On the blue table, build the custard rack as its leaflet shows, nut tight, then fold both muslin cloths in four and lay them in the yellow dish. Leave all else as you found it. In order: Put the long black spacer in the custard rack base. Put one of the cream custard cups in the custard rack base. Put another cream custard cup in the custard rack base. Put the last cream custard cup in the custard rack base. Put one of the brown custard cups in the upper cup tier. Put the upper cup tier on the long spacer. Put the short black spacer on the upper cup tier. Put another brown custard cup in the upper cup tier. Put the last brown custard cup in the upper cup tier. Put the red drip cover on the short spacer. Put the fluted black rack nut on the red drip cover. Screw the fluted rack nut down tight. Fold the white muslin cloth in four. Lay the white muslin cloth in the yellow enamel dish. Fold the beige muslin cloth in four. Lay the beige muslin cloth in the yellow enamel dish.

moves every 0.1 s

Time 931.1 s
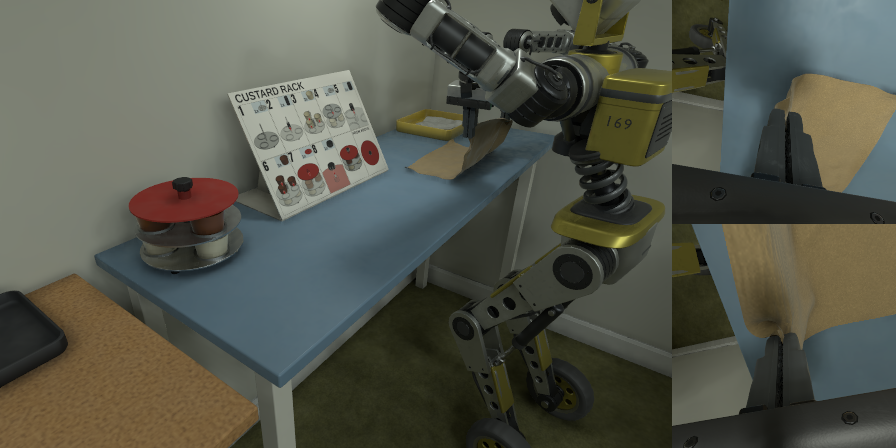C528 R626590576500600500422500563002e689540609 L584586524509599511422500563002e530509471

R487499513500508500500 L486500513
R487499514500508500500 L486500514499500501500
R488499513501507500500 L486500514499500501500e501500506
R488501513501507500500 L487502513499500501500
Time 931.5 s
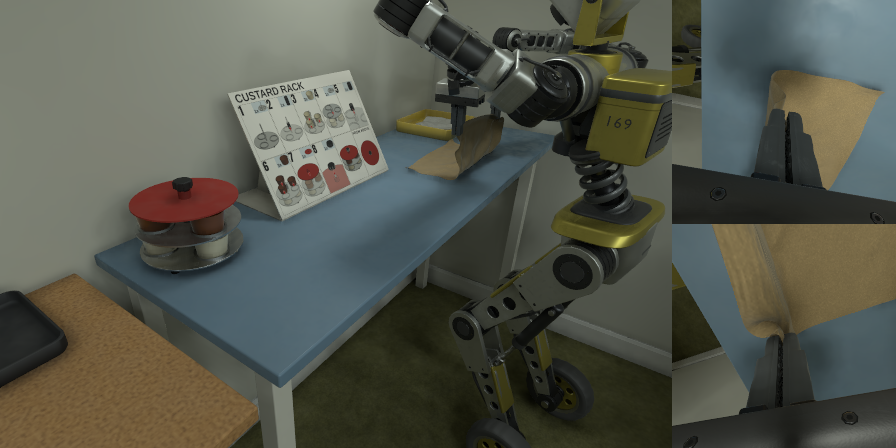C528 R620589582500600500430500572002e686540609 L578586530507599509422500562002e530510473

R487502514500509501500 L486503513499500501500
R487504513500509501500 L485505514499500501500
R487505513500509500500 L485506514499500501500
R487506513500509500500 L486507513499500501500
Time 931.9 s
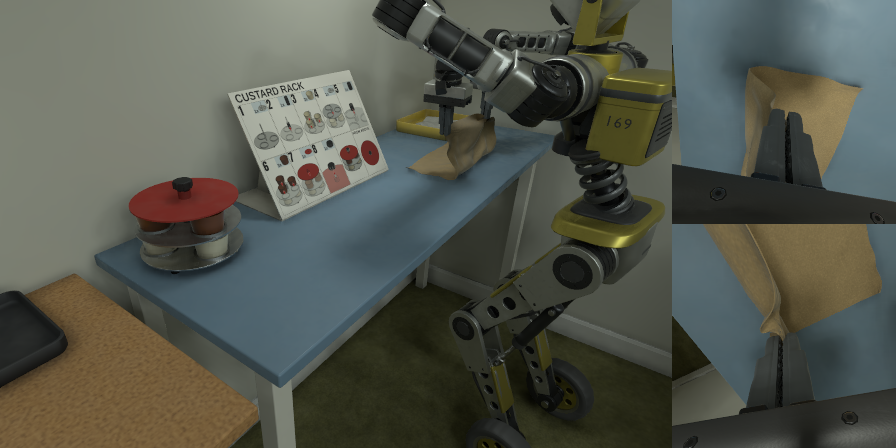C528 R614591588500600500442500581002e683541610 L571588537506600507422500562002e529512476

R487507512501509500500 L486508513499500502500
R488508511501509500500 L486509512
R489509511500509500500 L486510511499499501500
R489510511500509500500e492501500 L487511511
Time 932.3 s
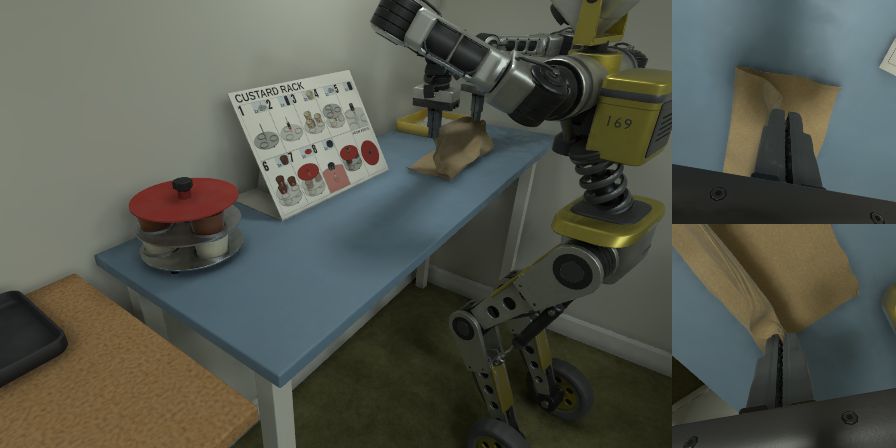C528 R609594593500600500452500588002e679542610 L566592542504600506422500562002e529515480

R489511510500509500500 L488512510499499501500
R489511509500509501500 L489513509499498501500e501503510
R491513508500509501500 L489513509499498501500
R492514508501509500500 L490514508499499501500
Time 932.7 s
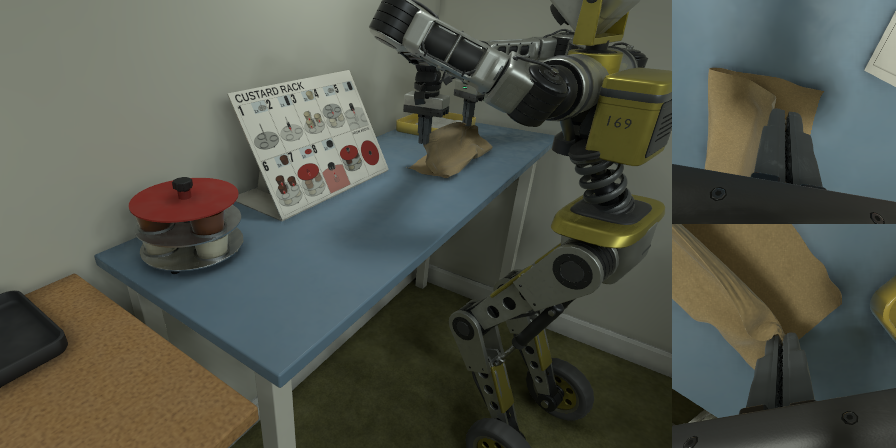C528 R604600598500600500466500594002e675544610 L560598547503600504420500560002e529517484

R492513507501508500500 L492514506499498501500
R494511505500506500500 L494513505499498501500
R496512504500505500500 L494513505499498501500
R496512504500505500500 L495513504
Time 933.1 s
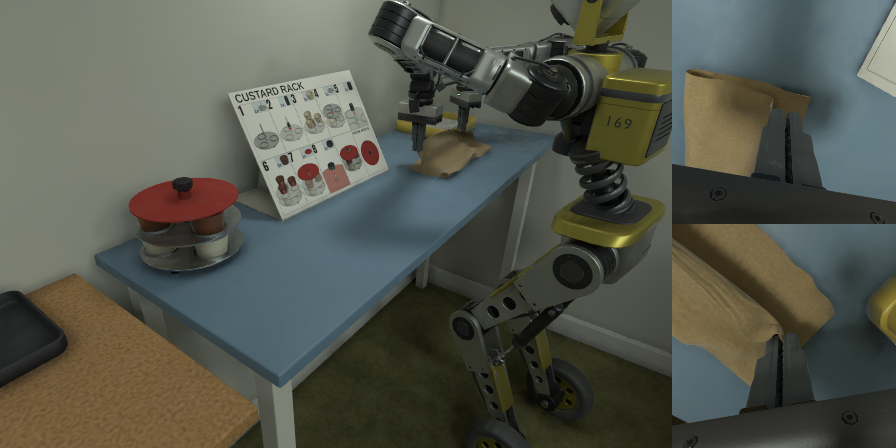C528 R601605600500600500476500597002e673546610 L557604549501600502419500558002e529521488

R495512504500505500500 L495514503499499501500
R496513504500505500500 L495514503499498501500
R496513504500505500500 L496514503
R496512503500505501500 L496513503499498501500
